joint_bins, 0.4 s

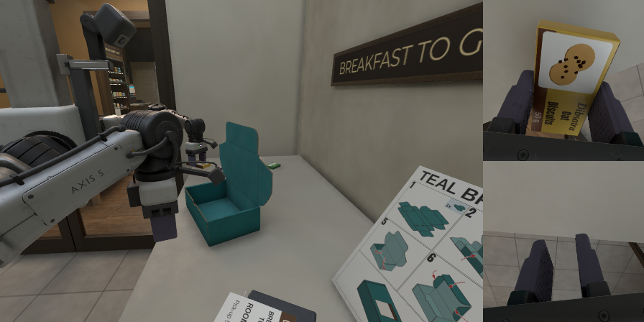R joints 132 96 -112 132 101 -107 39, 302 -439 172, 0 0 -100, 0 -100 0, 26. L joints 99 51 -102 118 92 -83 12, 455 225 80, 0 0 -100, -81 -58 0, 54. Torso joints 199. Base. Camera 322 -816 408, 31 90 -30, 94 -33 -2

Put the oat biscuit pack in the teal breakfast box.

128 128 128 128 128 128 128 71 143 91 138 135 150 121 218 120 128 128 128 128
